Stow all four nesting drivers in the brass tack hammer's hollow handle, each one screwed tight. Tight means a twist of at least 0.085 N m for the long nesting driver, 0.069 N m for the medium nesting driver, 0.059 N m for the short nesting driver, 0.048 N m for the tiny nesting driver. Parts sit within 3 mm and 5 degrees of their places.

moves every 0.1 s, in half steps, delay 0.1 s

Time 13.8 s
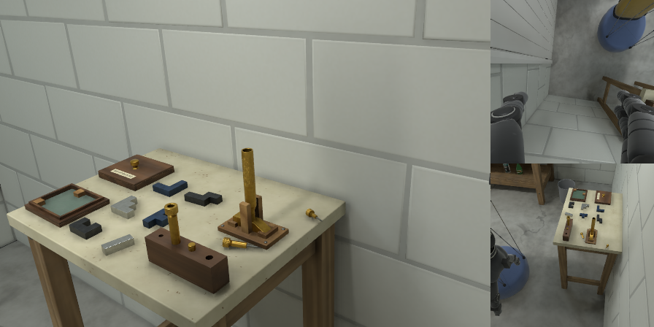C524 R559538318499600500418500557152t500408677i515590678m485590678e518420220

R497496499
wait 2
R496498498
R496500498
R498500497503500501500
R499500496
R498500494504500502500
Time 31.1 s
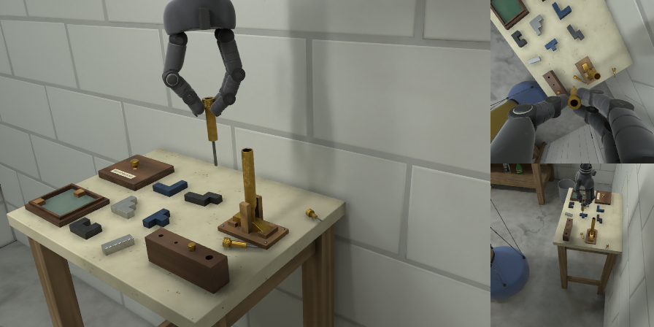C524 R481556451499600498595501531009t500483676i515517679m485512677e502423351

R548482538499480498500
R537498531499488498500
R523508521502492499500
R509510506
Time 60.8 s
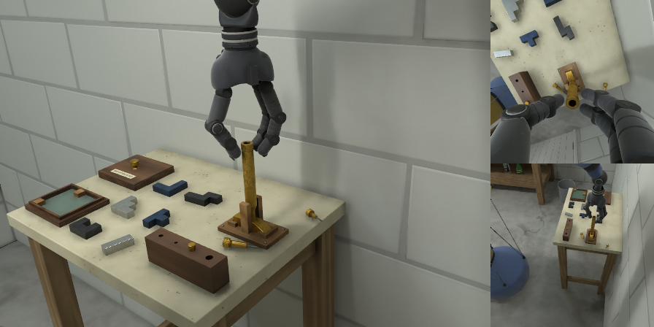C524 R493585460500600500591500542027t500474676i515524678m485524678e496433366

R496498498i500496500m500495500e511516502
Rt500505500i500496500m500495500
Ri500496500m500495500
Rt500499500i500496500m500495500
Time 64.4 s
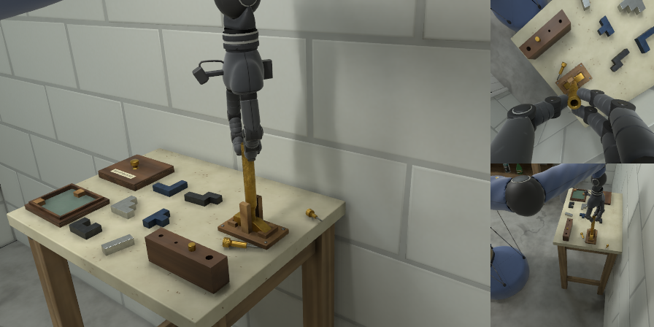C524 R493585460500600500494500600007t500484675i515517677m485510676e528483358

R497496499500502500500
hold
Rt500511496i500488496m500494498
R497496499500496500500t500504498i500495498m500498499e495488503
R497496499500488500500t500499500i500501500m500501500e494480502
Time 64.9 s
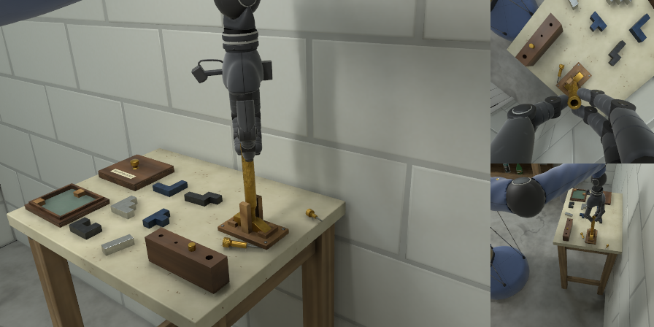C524 R493585460500600500497500600008t500483675i515518678m485510676e528481358

R499496498500456500500t500498500i500502500m500502500
R500496500500422500500t500497500i500503500m500503500
R500496500500408500500t500496500i500503500m500504500e492476503
R497498499500406500500t500495501i500504500m500512501
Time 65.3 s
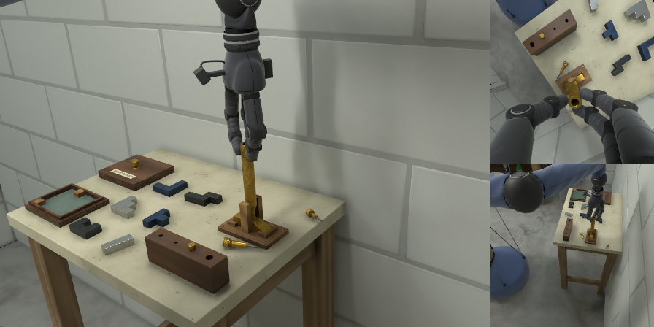C524 R494585460500600500456500590014t500480675i515522678m485512676e527476358

R497496499502406499500t500496501m500514502
R498496501502404499500t500497501m500513502
R498496501500404500500i500499500m500505501e487474506
R497498502499406498500m500499500
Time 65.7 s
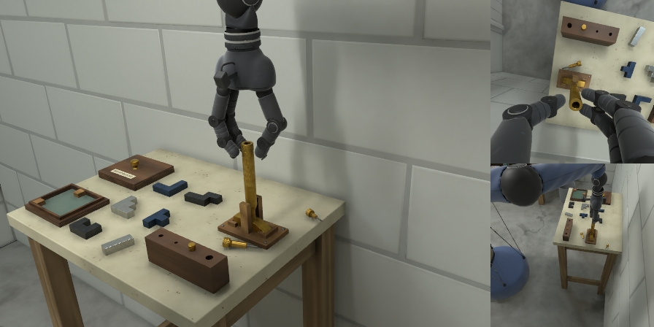C524 R494585460500600501407499537027t500476676i515525678m485526678e525470358

R497496502501406497500t500499500
R498498501500404500500e485476507
R498496501500406500500
R497496502502406499500
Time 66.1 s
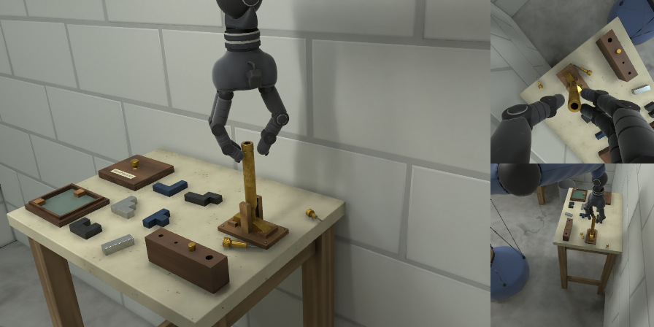C524 R494585461500600500406500465027t500475677i515524678m485524678e521464360

R494496502500404500500e481472508
R496496501500402500500
R496496501502402499500
R496498501502400499500e476470511
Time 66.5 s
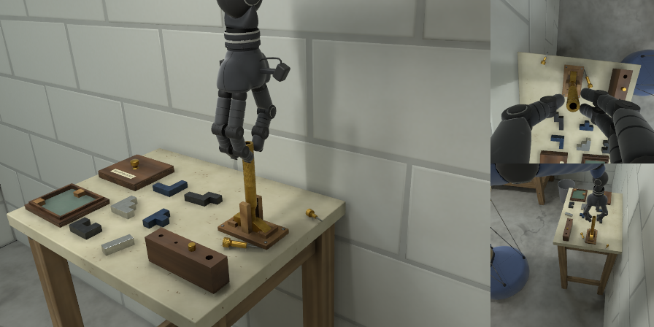C524 R494585461500600500455500410027t500475677i515524678m485524678e517456361

R493496500500400500500
R493496500500400500500
R494496499500400500500e472470511
R496496498502402499500
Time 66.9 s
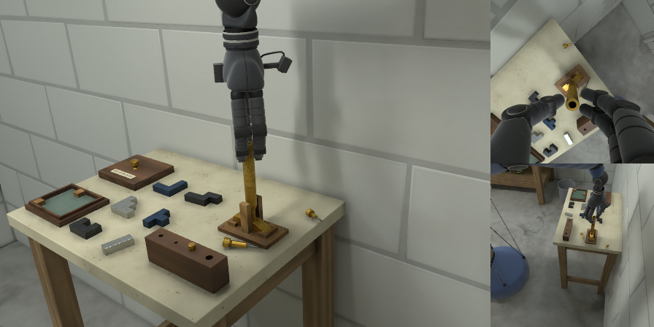C524 R493585461500600499531500405027t500475677i515524678m485524678e511448363

R496496498502418499500
R496498498500456500500
hold
hold
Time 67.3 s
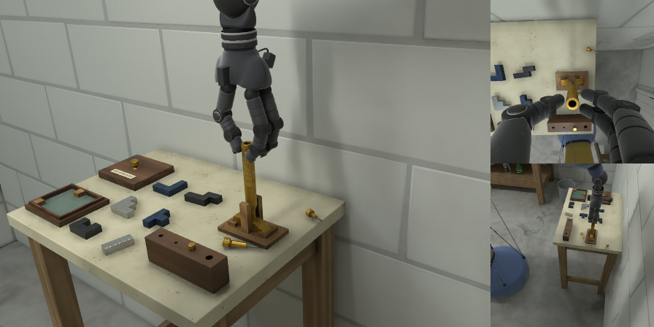C524 R493585461500600499572500430027t500475677i515524678m485524678e507444363

R494496499500500500500t500502500i500497500m500497500
R491496497t500505500i500495500m500495500e506512501
Ri500495500m500495500e508514502
Rt500505500i500495500m500495500
